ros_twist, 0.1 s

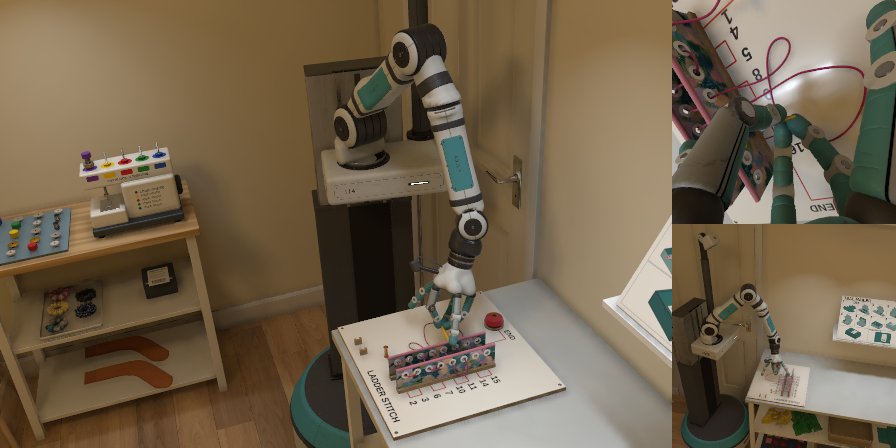R 497 119 56, 21 -33 -92, -25 89 -37, 3, tips 0 -10 145, 96 -31 142, 7 7 146, -6 6 145, -96 -31 142. Base. Camera 1838 -166 1095, -88 4 -48, 9 99 -9

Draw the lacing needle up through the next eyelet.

twist: {linear: {x: -0.115, y: -0.022, z: 0.110}, angular: {x: -0.22, y: 0.76, z: -0.05}}
gripper: {position: 0.000}
thumb: {thumb_x: 0.000, thumb_y: -0.002, thumb_z: 0.012}
index: {index_x: -0.017, index_y: 0.008, index_z: 0.012}
middle: {middle_x: 0.000, middle_y: 0.000, middle_z: 0.000}
ring: {ring_x: 0.000, ring_y: 0.000, ring_z: 0.000}
little: {little_x: 0.000, little_y: 0.000, little_z: 0.000}
cmd_vel: {linear: {x: 0.000, y: 0.000}, angular: {z: 0.00}}
